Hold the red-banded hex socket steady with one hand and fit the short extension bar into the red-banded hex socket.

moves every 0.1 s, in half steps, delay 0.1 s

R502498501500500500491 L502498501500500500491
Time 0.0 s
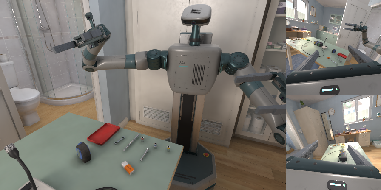C524 R433518399476507403410534525128e411564521 L581554367400507499496464593128e670623403

R510508497502500501500 L497504505
R521524488507500502482 L489514511497500497490
R539550475511502503500 L474528520494500493500
R554574462516502504473 L464542527490500493491
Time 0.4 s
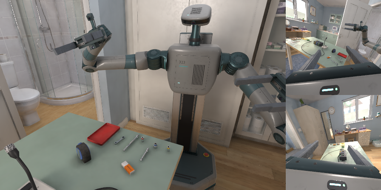C524 R434521397476509403409533526117e411564519 L580555368400508499496465594109e670624404

R568592454520502505500 L455552531489498491500
R571598451522502506491 L451556534487498491490
R576600452524502506500 L451554534487498489500
R577600456524502506490 L451554534487498489490
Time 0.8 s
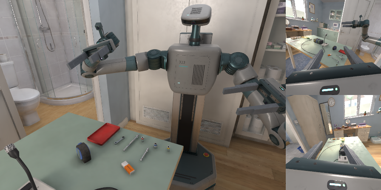C524 R445536389474519405409527531092e412570505 L572564372401513497493472596090e668627406

R581600463524502506500 L451554534489500489500
R583600471522502506491 L452556536489500489491e474528518
R587600478522502506500 L451556534489500489500
R589600485522502504491 L451556534489498489490
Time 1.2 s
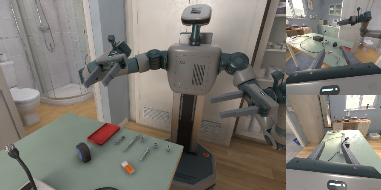C524 R458554383472531409408520535073e417575487 L563574378402519495491479597071e665632409

R592598495524502504500 L450556535489498489500
R594596503524502504491 L451554534487498489491
R596592510522502506500 L452554536487500489500
R597592514522502506491e559524407 L451556534487500489490
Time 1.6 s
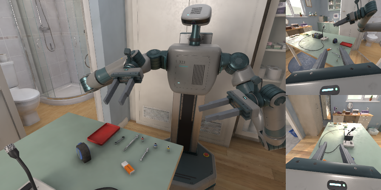C524 R473571381470542414409513538055e424581471 L555583384404525492489487599052e661636412

R599590518522502504500e554496412 L451556534489498489500
R599590520522502504500e547472416 L451554534489498489500
R588582519520502505500e541448424 L455550533489498491500
R575570516518502503500e537432432 L462542527489500491500
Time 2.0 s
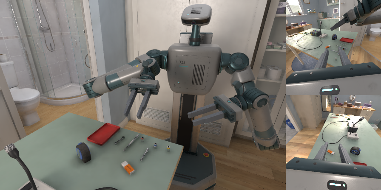C524 R490587384468551420409505540046e433582455 L546593389405531490487495599042e656641416

R556552513515502502500e527438449 L470532521
R538536510511500501500e523448464 L481522514496500495500
R523520508e512468482 L488512510
R512510505e504474493 L496504507498500499500
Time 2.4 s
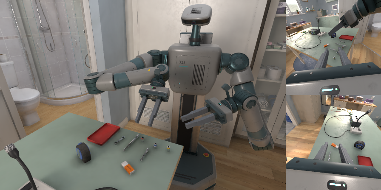C524 R499596385466556425409500542046e439572445 L541599392407534488487499599042e652644418

R505504505502500499500e498482499 L499500504
R502500501502500499500
hold
hold
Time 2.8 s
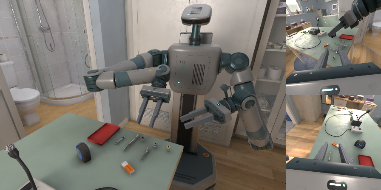C524 R500597386466557425409500541046e440568444 L541599393407534488487500599042e652644419

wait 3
R501496504 L501496502
L501496504
R501496504
hold
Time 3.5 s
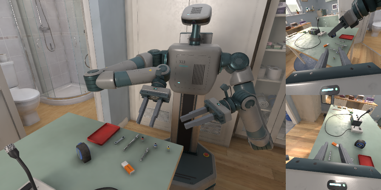C524 R500596386466557425409500541046e440568444 L541599393407534488487500599042e652644419

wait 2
R502508501e500510500 L501508502e495512495
R502522501e500526500 L501522502e495528495
R501542502e498544501 L501542502e497544497
R501556502e499558502 L501556502e501554504
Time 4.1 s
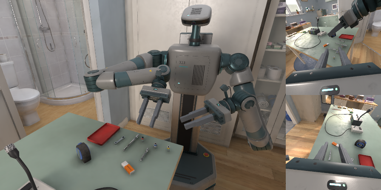C524 R500598386466557425409500541046e440569444 L541601393407534488487500599042e651646419

R501564502e499562502 L501562502e502558508
R501562504e499562502 L501562502e502558508
R501556502e499558502 L501556502e501556504
R501552502e499556502 L501554502e500554500
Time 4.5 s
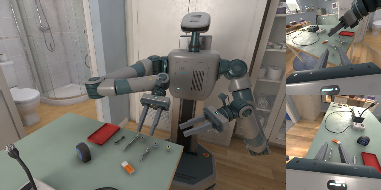C524 R500608386466557425409500541046e440579444 L541611393407534488487500599042e652655420

R501550502e498554501 L501550502e499552498
R501550502e498552501 L501550502e499552498
R501542502e500548500 L502542499e495548491
R501530502e500536500 L502530501e494538487
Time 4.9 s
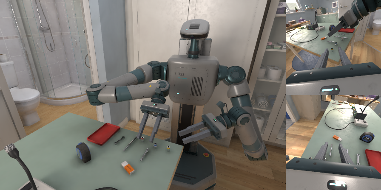C524 R500617386466557425409500541046e440588444 L541620393407534488487500599042e652664420

Le495520489
L501502502
hold
hold
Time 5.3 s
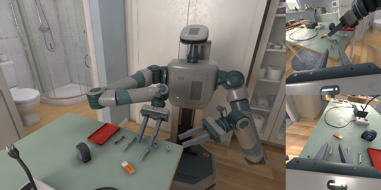C524 R500621386466557425409500541046e440593444 L541624393407534488487500599042e651669418

hold
hold
R501506498500500500495
R500516494500502500490e498498501
R500530485e502492499
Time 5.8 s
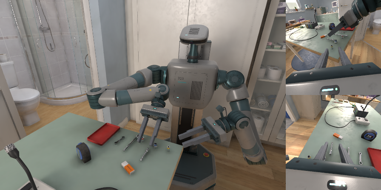C524 R500622386466557425409500541046e440593444 L541624393407534488487500599042e651669418

R501538481500504500496e499482496
R501542483e501478496
R500538485500502500495e501478496
R500530492e499486498
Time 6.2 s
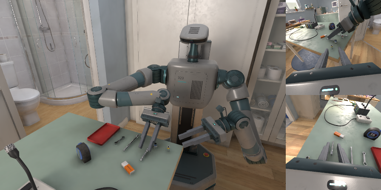C524 R500627383465557426410500543032e440590443 L541624393407534488487500599042e651669419

R498520494e498494501
hold
hold
hold
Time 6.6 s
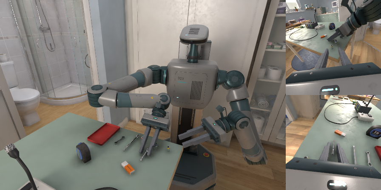C524 R500632382464557426410500543027e441589443 L541624393407534488487500599042e651669418

R500502500500500500473
hold
hold
hold
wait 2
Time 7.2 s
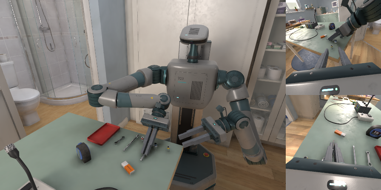C524 R500632381464557426410500543007e441589443 L541624393407534488487500599042e651669418

R501502502
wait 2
R501480502
R499456504501500496500e495454504
R497426511500504485500e486426516
R494414522500508471500e469424538
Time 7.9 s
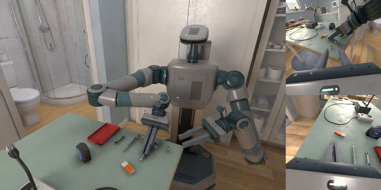C524 R500629381465557426410500543007e440586443 L541624393407534488487500599042e651669418

R492412529501512460500e460444551
R492422531500516454500e457466554
R496444522494526450500
R499472513487538447500e486508516
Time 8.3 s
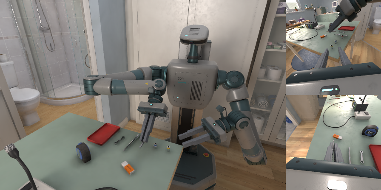C524 R499615385472564428414518549007e435575450 L541624393407534488487500599042e651669418

R501492504480554437500e495510505
R501498502476566430500e500500500
R501498502472572423500e500504500
R501498502472574421500e500500500
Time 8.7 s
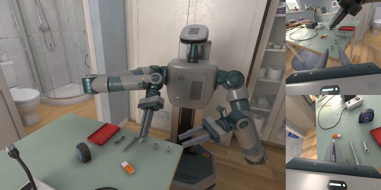C524 R498612387476566429443549565007e433576452 L541624393407534488487500599042e651669419

R501498502475568426500e502504499
R501498502480558437500
R501502510496538449500
R499506519510520456500
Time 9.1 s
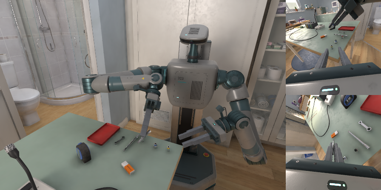C524 R498612387475566429498573568007e433576452 L541624393407534488487500599042e651669419

R497506528520506459500
R496504530522502461500 L497498503
R498504532523500462500 L485494506500498500500
R500504529523500462500 L468488511
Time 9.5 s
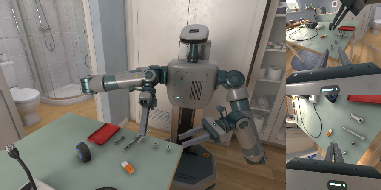C524 R498613390487576436522565573007e428579459 L541624393407534488487500599042e651669419

R500504529525500462500 L445480519500496500500
R500502531524500460500e469510561 L426476527500494500500
R498502532524500460500 L413474531500492500500
R498500532522500461500 L409478530500492500500
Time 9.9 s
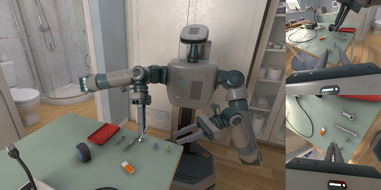C524 R498614395505585448535547581007e423581468 L533622395407534486485500599042e641669417

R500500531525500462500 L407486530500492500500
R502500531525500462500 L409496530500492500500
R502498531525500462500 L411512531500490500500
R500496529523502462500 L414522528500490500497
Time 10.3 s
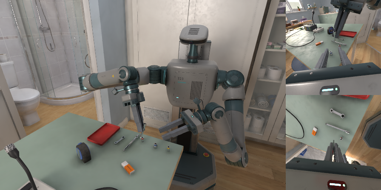C524 R497615400525588460543526586007e419583477 L517619400408534482481500598042e622669416

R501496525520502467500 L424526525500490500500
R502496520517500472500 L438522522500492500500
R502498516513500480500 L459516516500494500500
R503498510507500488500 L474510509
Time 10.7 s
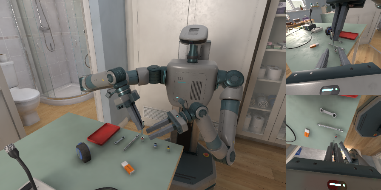C524 R497615405543586471547506588007e416586484 L503623405409535477475500597039e610671423

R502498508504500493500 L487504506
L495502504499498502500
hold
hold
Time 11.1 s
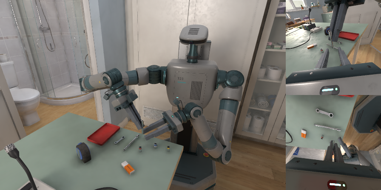C524 R497615406548584474547500588007e416588486 L499625406409534475474500596039e607672425

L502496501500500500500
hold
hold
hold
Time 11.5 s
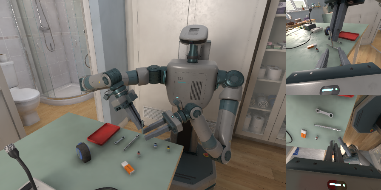C524 R497615406548584474547500588007e416588486 L499625406409534475473500596039e607672426

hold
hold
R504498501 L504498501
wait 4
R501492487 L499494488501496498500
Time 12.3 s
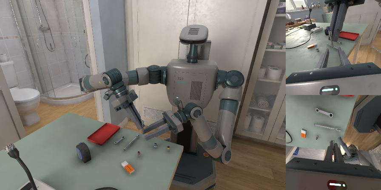C524 R497615406548584474547500588007e416588485 L500625406409534475473500596039e607672426

R498488471 L496490472501492496500
R496484447500498500500 L494486448502486493500
R493486429500496500500 L491486432504482491500
R491494417498494501500 L492490419506478490500e462466475
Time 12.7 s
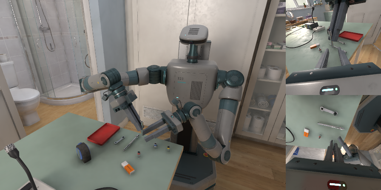C524 R497613400549584475547499588007e417588482 L499624400412537471468500595039e605670424

R489502416 L491496417506476490500
R492506426498496501500 L492504427504478491500
R493508440 L494506441502482491500
R496506457 L496506457500488494500
